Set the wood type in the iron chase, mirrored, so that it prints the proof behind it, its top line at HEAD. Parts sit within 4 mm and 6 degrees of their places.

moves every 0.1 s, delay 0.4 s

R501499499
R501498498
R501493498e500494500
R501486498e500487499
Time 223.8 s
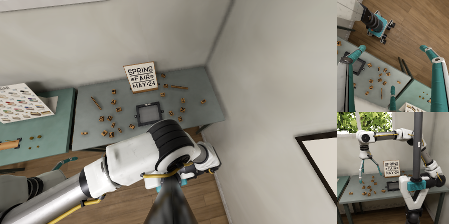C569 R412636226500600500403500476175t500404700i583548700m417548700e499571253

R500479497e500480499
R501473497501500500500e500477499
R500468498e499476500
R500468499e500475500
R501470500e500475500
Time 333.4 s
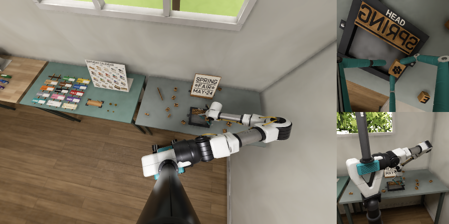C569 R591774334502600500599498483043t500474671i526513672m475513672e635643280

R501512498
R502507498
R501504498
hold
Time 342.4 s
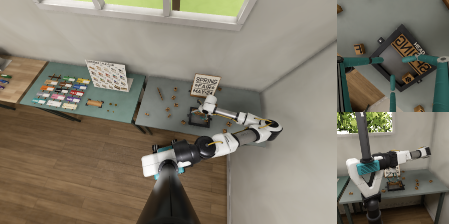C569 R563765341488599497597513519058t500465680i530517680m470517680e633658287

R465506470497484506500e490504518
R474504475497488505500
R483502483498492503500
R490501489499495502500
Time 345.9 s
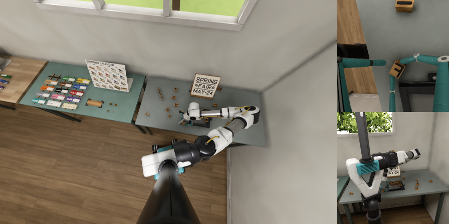C569 R531778324475595482576531557043t500474671i525513672m475513672e624665305

R551496509500526500500
R560498510500530499500
R565499511500533499500e517485438
R565499511500533499500e512488442
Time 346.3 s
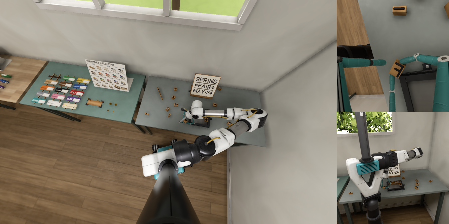C569 R538770325473595485582531549043t500474671i525513672m475513672e631661294

R560501511500531499500e509491452
R553504509500527499500e506494464
R542507507500522499500e503496476
R532508506500516499500e502498485
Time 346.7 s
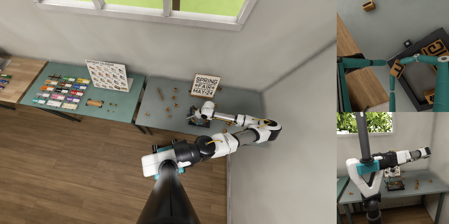C569 R559769330470595495594531515043t500474671i525513672m475513672e637655273

R521506503500511499500
R512503502
R505501500501503500500
hold
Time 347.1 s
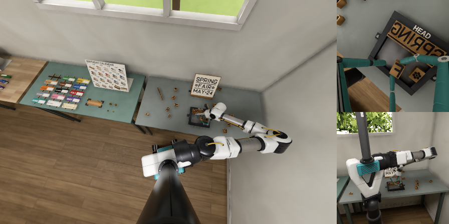C569 R577771334470595504594530484043t500474671i525513672m475513672e638654263

hold
hold
hold
hold
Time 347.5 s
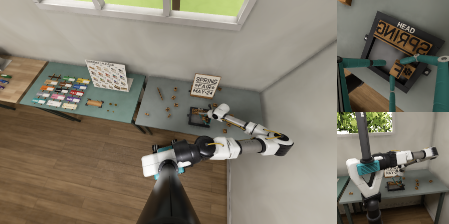C569 R582773336471595507593530477043t500474671i525513672m475513672e638653261

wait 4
R498501499500501499500
R497504499500501498500
R496509499
R498512499500501499500
R500513499
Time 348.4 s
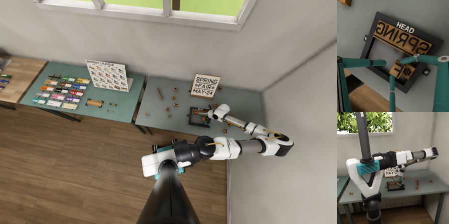C569 R582773336471595507593530477043t500474671i525513672m475513672e638653261

R502511499
R501507499
R501503499
hold
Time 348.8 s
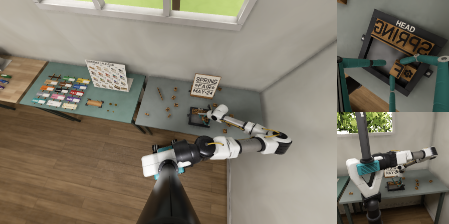C569 R582777336473596507593528476043t500474671i525513672m475513672e638654264

hold
hold
hold
hold
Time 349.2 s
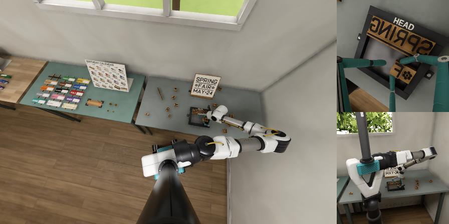C569 R582779336472596507593529476043t500474671i525513672m475513672e638654265

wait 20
R499498499t500498500i497500499m503501499
R499496499t500496502i501502501m500502501
R499492499t500494503i503503502m497504502
R499486499i503503502
R498480500500499500500t500496506i504504506m496503506
R493476503500494500500i502502506
R488477509499487499500i501501504
